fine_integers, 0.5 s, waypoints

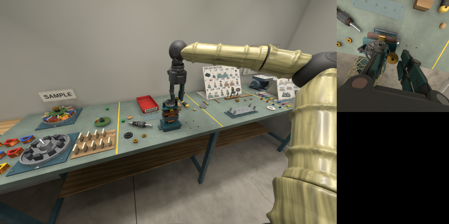R 682 -224 202, 0 -1 -100, -2 -100 1, 34. Base. Head -15 33. Camera 136 -24 478, 81 -22 -54, -27 -96 0
68167,-22417,20181,31328,-341,58,3387,0,0,0,-2702,5754

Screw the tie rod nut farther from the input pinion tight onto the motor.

68252,-22372,20142,28182,-13711,42,0,-3,1,-1,-2725,5752
